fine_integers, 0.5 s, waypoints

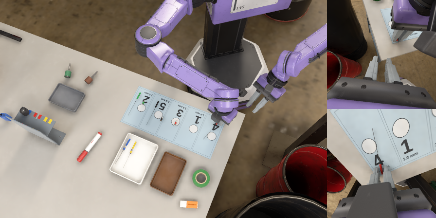R 539 -251 12, 0 0 -100, -81 -59 1, 14. L 532 -126 61, 28 -53 -80, -89 -46 0, 22. Camera 914 -465 1152, -38 1 -92, 21 98 -7
53888,-25055,1245,27975,-14200,-40,1443,53209,-12642,6052,23140,-14008,7718,2241

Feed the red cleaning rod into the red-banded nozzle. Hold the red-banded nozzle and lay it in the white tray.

53303,-29801,4208,28541,-12720,588,1830,53608,-18329,5675,23697,-13309,7888,2841
